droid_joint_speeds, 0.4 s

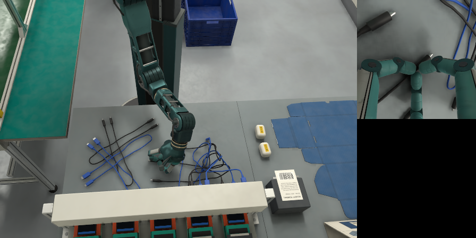R joints -50 16 89 -25 -80 172, 417 228 4, 16 -50 -85, -70 -66 26, 7, tips 0 -10 137, 12 7 136, -10 6 136. Torso joints 646. Base. Camera 838 427 1086, -50 -15 -85, -35 94 4

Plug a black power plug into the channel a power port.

[0.00, 0.00, 0.00, 0.00, 0.00, 0.00, 1.00, 0.000, 0.015, -0.007, -0.016, -0.008, -0.008, 0.004, -0.005, -0.007, 0.000, 0.000, 0.000, 0.000]
